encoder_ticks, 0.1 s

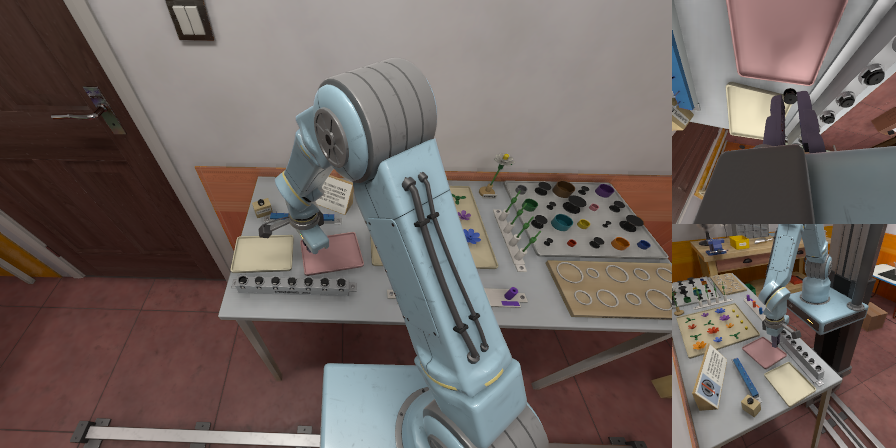R joints -35 37 -1 111 -9 38 80, 456 269 84, 0 0 -100, -83 -55 0, 14. Torso joints 496. Base. Camera 16 186 698, 63 1 -77, 2 -100 0
1649,2465,2034,3311,1950,2476,2958,14,496,0,0,2048

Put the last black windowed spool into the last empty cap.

1600,2476,2089,3287,1889,2490,2860,12,496,0,0,2048
